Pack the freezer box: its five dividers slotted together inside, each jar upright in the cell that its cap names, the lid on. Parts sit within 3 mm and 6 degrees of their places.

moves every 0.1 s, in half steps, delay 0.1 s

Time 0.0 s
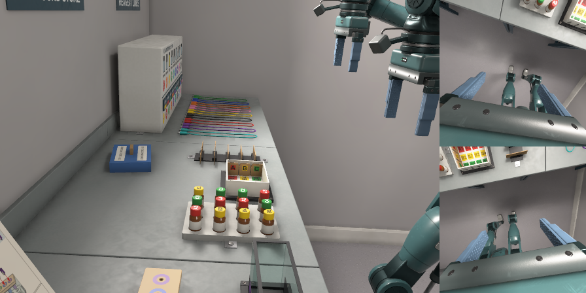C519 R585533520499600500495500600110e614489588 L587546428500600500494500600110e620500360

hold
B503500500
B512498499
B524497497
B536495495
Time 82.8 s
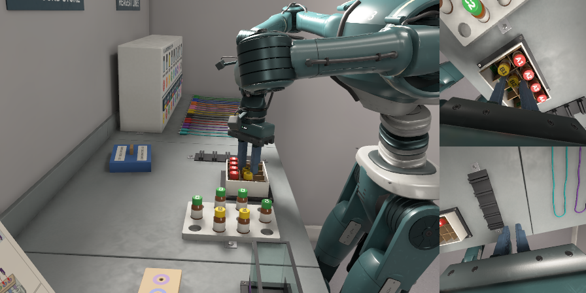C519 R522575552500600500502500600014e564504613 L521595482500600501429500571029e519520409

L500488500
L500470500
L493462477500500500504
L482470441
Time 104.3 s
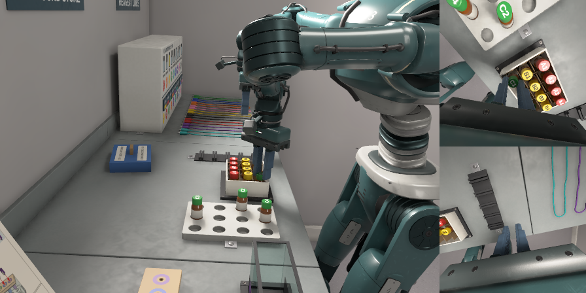C519 R522575552500600500502500600014e564504613 L529595474499600500429499570019e520514404

hold
L500500500500500500510
hold
hold
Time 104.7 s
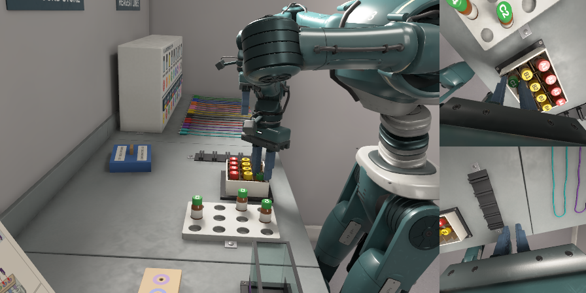C519 R522575552500600500502500600014e564504613 L529595474499600500429499570029e520514404

hold
L500496500
L500482500
L498468494500500500504
L487466473
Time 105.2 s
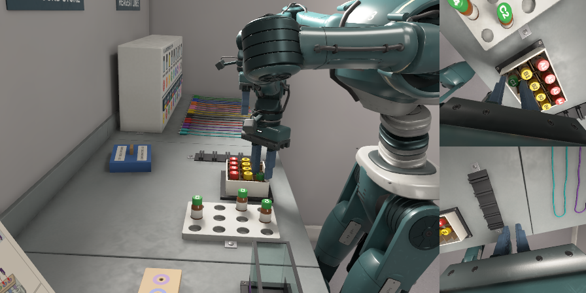C519 R522575552500600500502500600014e564504613 L529592474499600500429499570029e521512403

L473474446
L465486425
L462496418
L465500424
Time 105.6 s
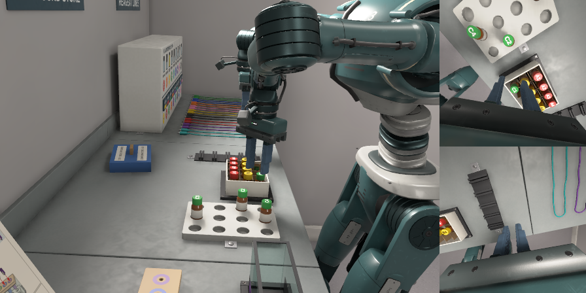C519 R522575552500600500502500600014e564504613 L524588464499600501429499570033e525509392

L468502437
L477506455
L488508475
L496506489
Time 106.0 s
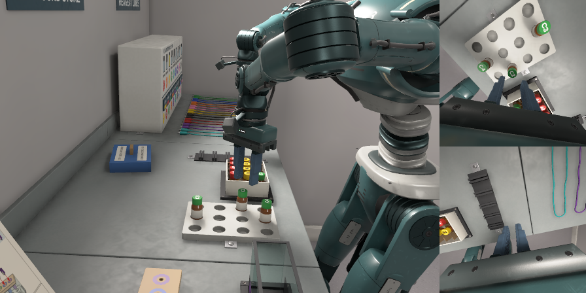C519 R522575552500600500502500600014e564504613 L517588449499600501429499570033e534509379

hold
hold
hold
hold
L501514502499502498500
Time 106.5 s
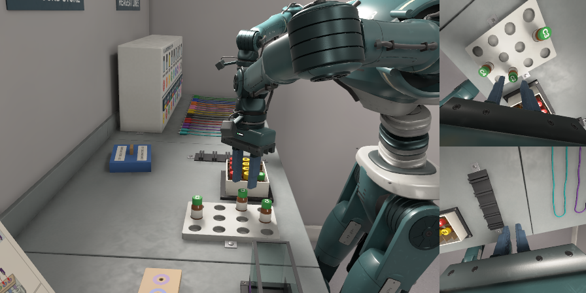C519 R522575552500600500502500600014e564504613 L517589448499600500429499570033e534509379

L501526502
L501528502e494508507
L501520502
L501510502
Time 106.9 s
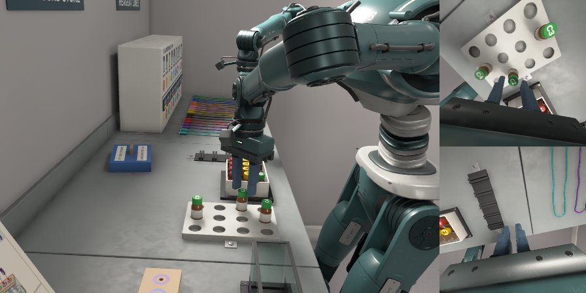C519 R522575552500600500502500600014e564504613 L517594449500600500429500571033e532511381

hold
hold
L500500500500500500466
hold
hold
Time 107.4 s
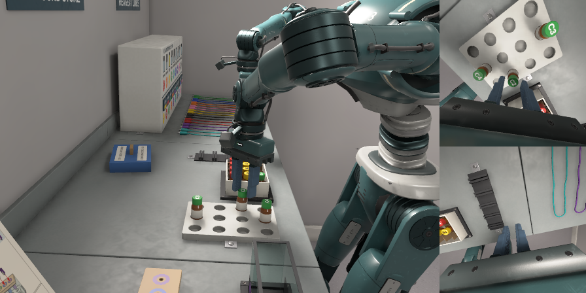C519 R522575552500600500502500600014e564504613 L517594449500600500429500571031e532511381

hold
hold
hold
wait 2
L500480500
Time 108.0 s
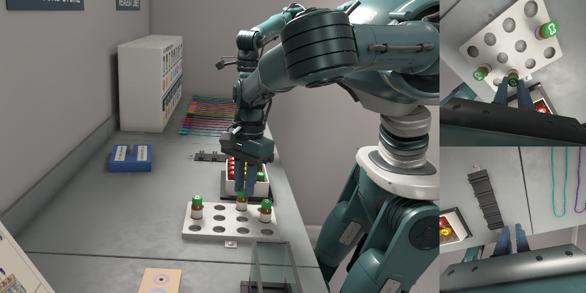C519 R522575552500600500502500600014e564504613 L517594449500600500429500571019e532511381

L498458501
L499432503
L504420511
L516440543
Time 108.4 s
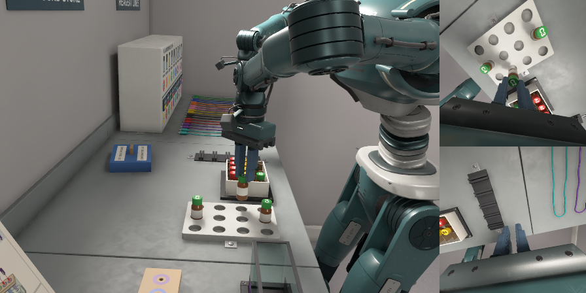C519 R522575552500600500502500600014e564504613 L517581450500600500429500571019e534505380

L529472577e457480568
L534494594e448488584
L534502596
L534506590
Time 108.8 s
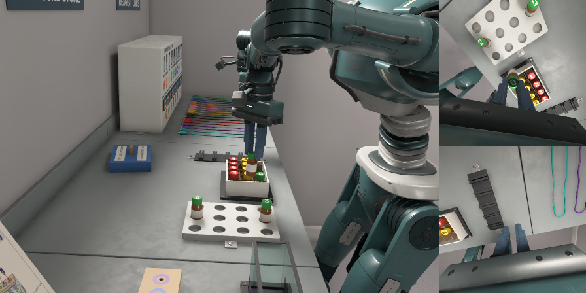C519 R522575552500600500502500600014e564504613 L524578468500600500429500571019e524502396

L530506579
L519504557
L513500534
L506500515
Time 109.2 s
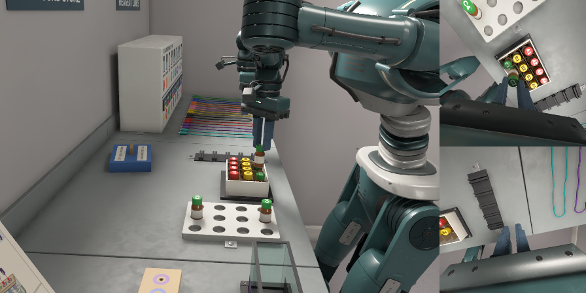C519 R522575552500600500502500600014e564504613 L529579481500600500429500571019e520504408

hold
L500500500
L500500500
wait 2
L500516500
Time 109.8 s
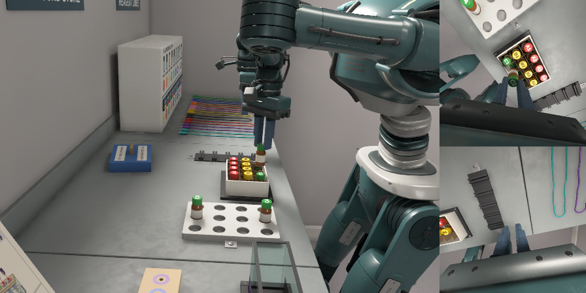C519 R522575552500600500502500600014e564504613 L529579482500600500429500571019e519504410

L500530500
L502540499498498501500
L502546499
L503548501
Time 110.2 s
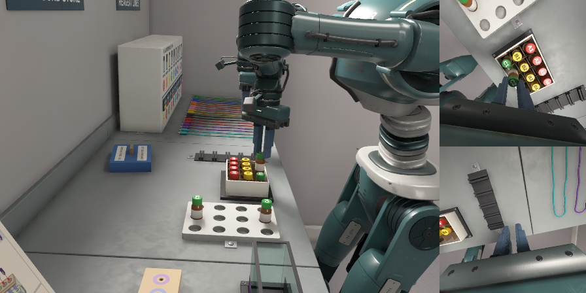C519 R522575552500600500502500600014e564504613 L530586482500600499429501570019e518507411

L501542502
L500532500
L499522498e500508504
L500512500e499498503
